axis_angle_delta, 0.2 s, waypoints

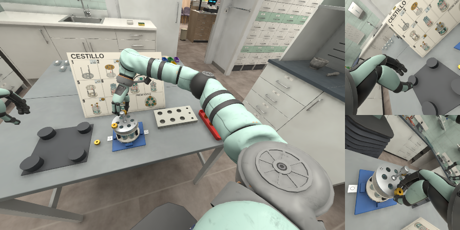R 542 -137 116, 0 0 -100, -44 90 0, 16, tips 13 25 105, 20 54 105, 5 53 105. L 588 136 201, 0 0 -100, -94 34 0, 28, tips 13 -19 105, 20 -59 106, 5 -60 106. Base. Camera 142 -52 495, 52 -47 -71, -60 -79 9

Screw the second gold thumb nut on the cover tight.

right position: 0.0 -0.1 0.1; rotation: 0.00 0.00 -1.00 23.3; gripper: 0.1; thumb: 0.1 1.0 -0.3; index: -0.1 -0.4 -0.1; middle: 0.0 -0.4 -0.1
left position: 0.0 0.0 0.0; rotation: 0.86 -0.52 -0.02 0.1; thumb: 0.0 0.0 0.0; index: 0.0 0.0 0.0; middle: 0.0 0.0 0.0
base: 0.0 0.0 0.0
